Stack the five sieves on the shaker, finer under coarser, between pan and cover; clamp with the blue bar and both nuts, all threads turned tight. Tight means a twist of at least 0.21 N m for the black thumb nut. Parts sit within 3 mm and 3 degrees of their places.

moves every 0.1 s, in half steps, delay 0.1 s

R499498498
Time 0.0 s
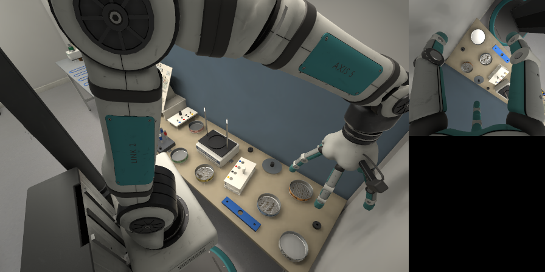C544 R569618317500600500449500586158t500410647i585472647m553573647r447573647l415472647e477514303

B499503500
B495512500
B490523500
B486533500
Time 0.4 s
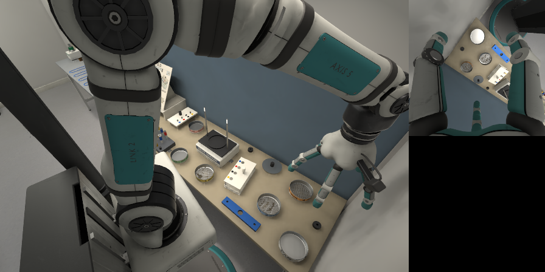C544 R568618318500600500449500586158t500410647i585472647m553573647r447573647l415472647e476514305

B483541500
B482545500
B482545501
B483541501
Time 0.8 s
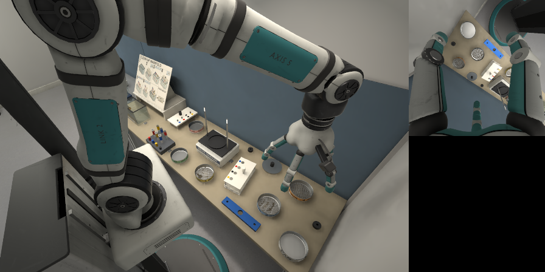C544 R551617331500600500449500586158t500410647i585472647m553573647r447573647l415472647e461514315

B486534500
B490525500
B494514500
hold
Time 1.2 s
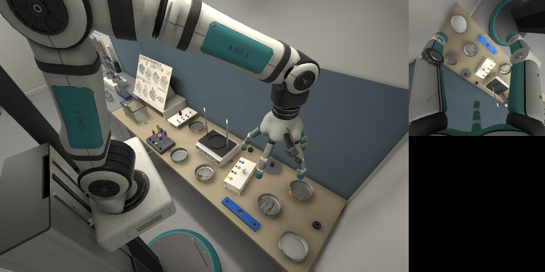C544 R539617340500600500449500586158t500410647i585472647m553573647r447573647l415472647e448514325

hold
hold
hold
hold
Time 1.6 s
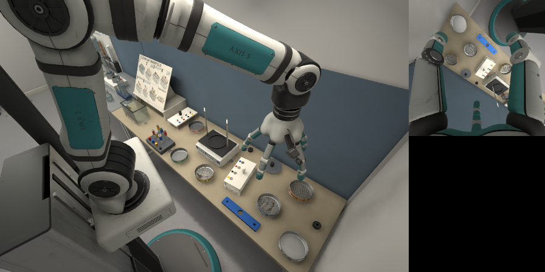C544 R540618339500600500449500586158t500410647i585472647m553573647r447573647l415472647e447514326

hold
hold
hold
hold
R499506498e500508500
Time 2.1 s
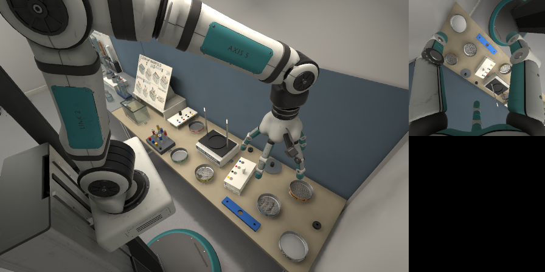C544 R539618340500600500449500586158t500410647i585472647m553573647r447573647l415472647e447514326

R499520498e500522500
R499536498e500536500
R499548498e503542501
R497552499e504544500
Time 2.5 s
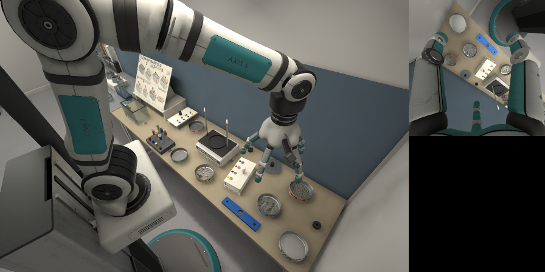C544 R539624340500600500449500586158t500410647i585472647m553573647r447573647l415472647e447518326

R497546499e500542500
R499542498e500542500
R499540498e500542500
R498538496e498542501
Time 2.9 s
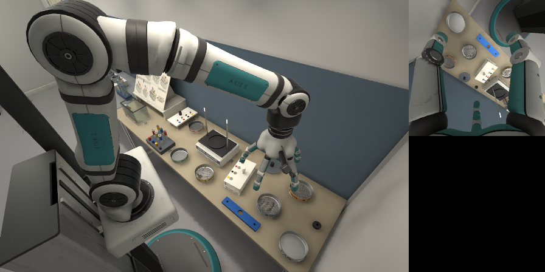C544 R539634340500600500449500586158t500410647i585472647m553573647r447573647l415472647e448527326

R498538496e497542499
R499534498e497542499
R499524498e496536500
Re496518500
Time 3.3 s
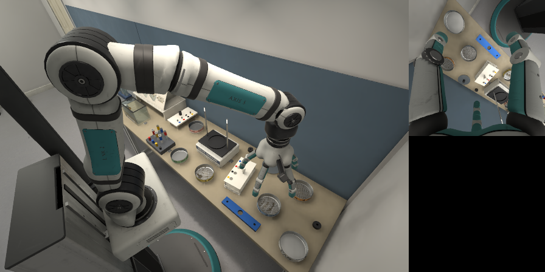C544 R539642340500600500449500586158t500410647i585472647m553573647r447573647l415472647e448536326

hold
hold
hold
hold
R504508494t500502500i498501500m499498500r501498500l502501500
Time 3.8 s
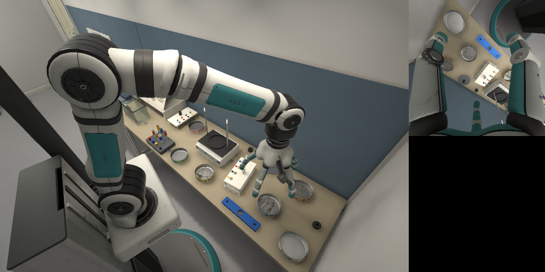C544 R539642340500600500449500586158t500410647i585472647m553573647r447573647l415472647e447539326

R509520487t500506500i494502500m497495500r503495500l506502500
R519538475500504500500t500509500i492503500m495493500r505493500l508503500
R527554464500508500500t500510500i490503500m494492500r506492500l510503500
R534570456500514500500t500508500i494502500l506502500
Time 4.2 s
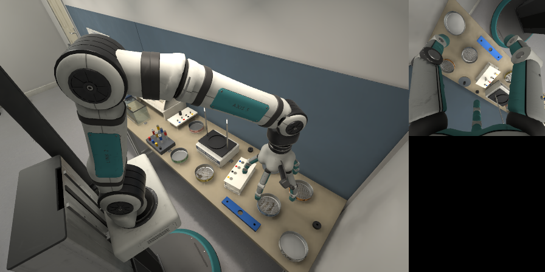C544 R541647337500600500450500586153t500416647i580474647m550568647r450568647l420474647e451540326

R538576451500516500500t500504502i491503502m494493502r506493502l509503502
R540580450499518498500t500495500i500500499m500501500r500501500l500500499
R538580451499518498500t500497499i498501499m499499499r501499499l502501499
R536580452499518498500t500501499i500500499m500500499r500500499l500500499
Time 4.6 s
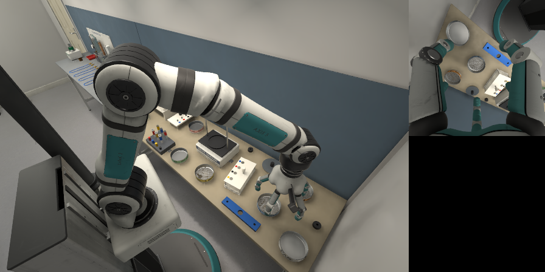C544 R550663327499600500460500592137t500422648i571477648m544561648r456561648l429477648e465545324

R536582452499520498500t500505499
R535584455499520498500t500510501i488504501m494491501r506491501l512504501
R532584457499518498500t500518501i475508501m485479501r515479501l525508501
R529586460501518497500t500501500i498500500m499498500r501498500l502500500
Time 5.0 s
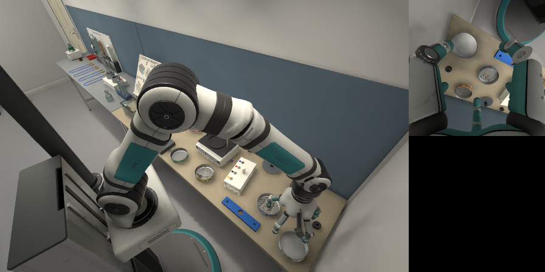C544 R558681317499600500473500596133t500425647i570477647m543560647r457560647l430477647e480553321

R528586463501518497500t500495499i510497499m505507499r495507499l490497499
R523582470500514500500
R518572477500510500500i509497499l491497499
R509552487499506498500
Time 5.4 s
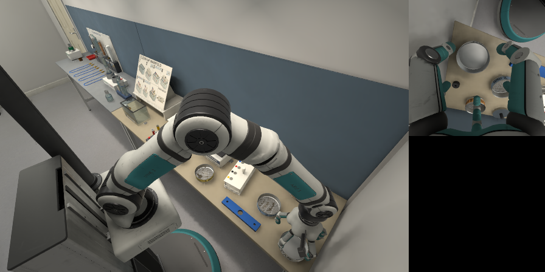C544 R565702309499600500486500599131t500426647i570478647m543559647r457559647l430477647e495568316

R502530495
R497512499
hold
R498500501
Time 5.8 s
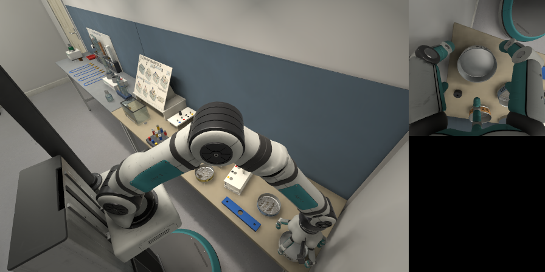C544 R566708308500600500488500599134t500425647i571477647m544560647r456560647l429477647e498570315

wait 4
R497498499
R496496500
hold
R497496499
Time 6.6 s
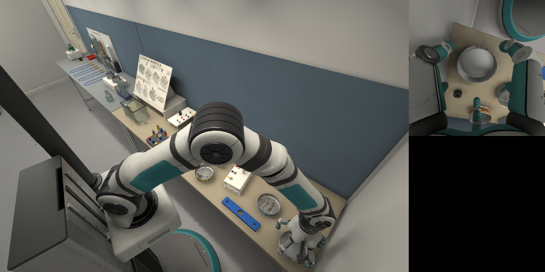C544 R566708308500600500488500599134t500425647i571477647m544560647r456560647l429477647e498570315

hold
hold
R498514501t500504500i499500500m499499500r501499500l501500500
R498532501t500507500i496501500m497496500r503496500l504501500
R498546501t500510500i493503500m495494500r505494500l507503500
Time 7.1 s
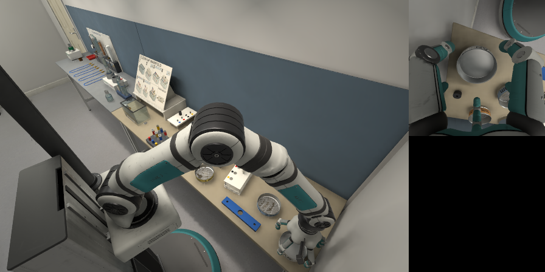C544 R566710308500600500488500599132t500427647i571477647m544560647r456560647l429477647e498571315

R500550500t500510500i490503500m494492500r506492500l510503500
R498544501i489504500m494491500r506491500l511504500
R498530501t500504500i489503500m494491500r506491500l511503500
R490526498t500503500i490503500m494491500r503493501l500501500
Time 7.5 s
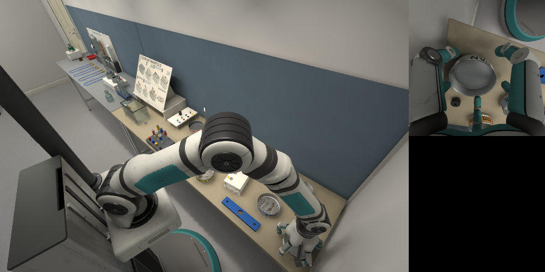C544 R567719308502600501488500599114t500438647i560480647m537551647r461557646l435477646e502576315

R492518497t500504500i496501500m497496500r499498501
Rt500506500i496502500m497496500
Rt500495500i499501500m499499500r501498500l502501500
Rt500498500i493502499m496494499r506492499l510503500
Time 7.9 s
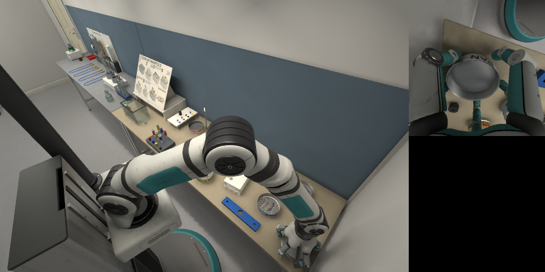C544 R566722308500600500488500599104t500443647i553483647m533545647r461554647l435479646e503579315

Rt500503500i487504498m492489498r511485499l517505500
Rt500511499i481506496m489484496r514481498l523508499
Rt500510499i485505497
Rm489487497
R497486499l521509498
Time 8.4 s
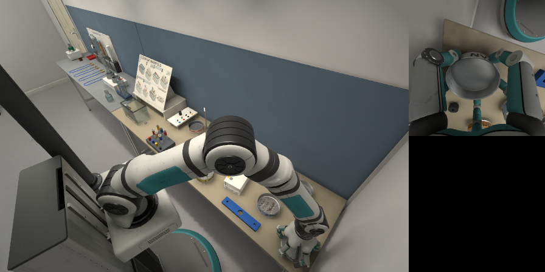C544 R566722308500600500488500599098t500442647i548484646m532541646r465550647l439478646e503579315

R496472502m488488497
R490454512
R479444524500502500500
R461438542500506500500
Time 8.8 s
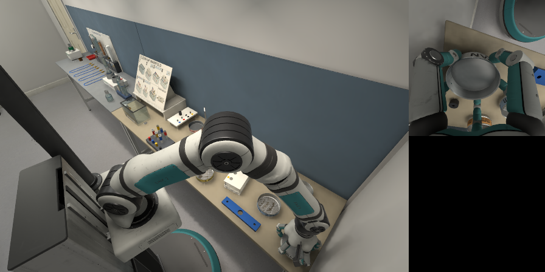C544 R565717309500600500488500599098t500442647i548484646m532541646r465550647l439478646e501575316

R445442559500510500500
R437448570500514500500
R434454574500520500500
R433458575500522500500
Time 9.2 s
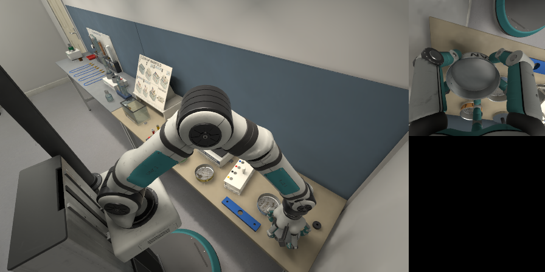C544 R555705320500600500495500600098t500442647i548484646m532541646r465550647l439478646e491563322

R431464576501522502500
R432468577501522502500
R432472577501524502500
R430476578502524499500
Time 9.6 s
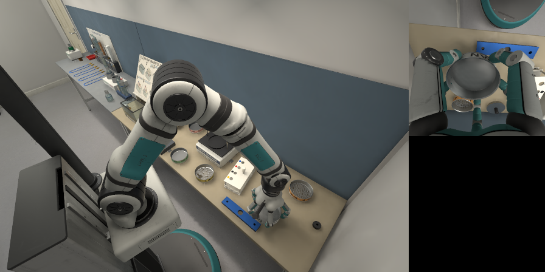C544 R540697337500600499512501599098t500442647i548484646m532541646r465550647l439478646e480553330

R430480578502522499500
R430484578501522502500
R431488580501522502500
R432490582501522502500
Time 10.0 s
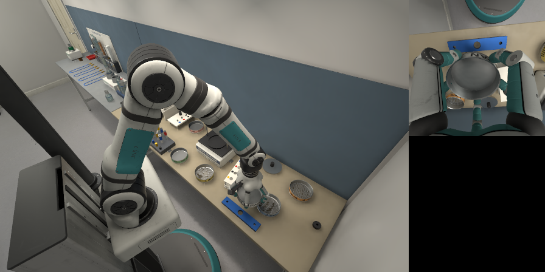C544 R525693354500600499529501596098t500442647i548484646m532541646r465550647l439478646e469548336

R432492582503524501500i486506497m487489497r510483498
R433494584503524501500
R435494585502522499500
R438494585500522500500
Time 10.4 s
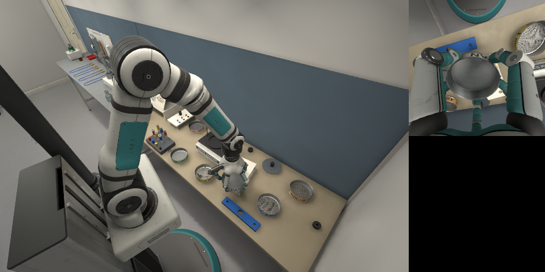C544 R509692375500600500547500588098t500442647i548484646m531541646r465549647l439478646e459545344

R440496589501522502500
R444496592501524502500
R448496592503524501500
R452496594503522501500
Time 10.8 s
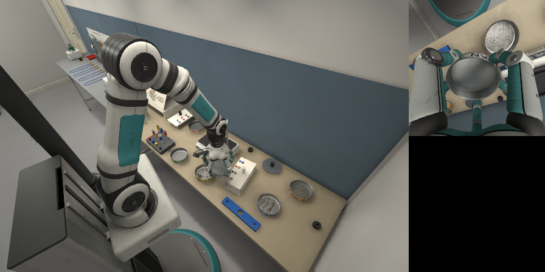C544 R498691392500600499560501580098t500442647i548484646m531541646r465549647l439478646e456546350

R454498595503520501500
R465498599501516502500
R477498599501510502500
R493500596
